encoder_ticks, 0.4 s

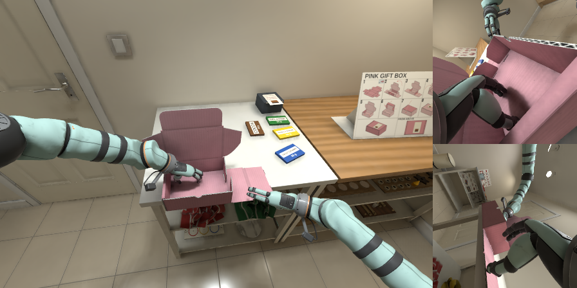R joints -5 46 -11 116 118 -37 -89, 403 -197 899, 64 40 -66, 10 80 59, 60, tips 13 3 104, 18 75 105, 3 76 105. L joints 100 36 -122 84 -18 17 88, 509 29 875, 18 -1 -98, -1 100 -2, 55, tips 10 -8 104, 17 -75 105, 3 -76 105. Torso joints 277. Base. Head -8 38. Camera 121 -14 1411, 73 -11 -68, -14 -99 1
1997,2566,1918,3368,3396,1624,1037,60,13,3,104,18,75,105,3,76,105,3184,2455,661,3009,1840,2237,3055,55,10,-8,104,17,-75,105,3,-76,105,277,0,0,2048,1956,2476

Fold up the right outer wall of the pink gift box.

1865,2386,2006,3380,3411,1600,756,60,13,4,104,18,76,105,3,76,105,3175,2443,654,2995,1838,2238,3054,62,12,-2,104,18,-77,106,3,-76,105,276,0,0,2048,1956,2476
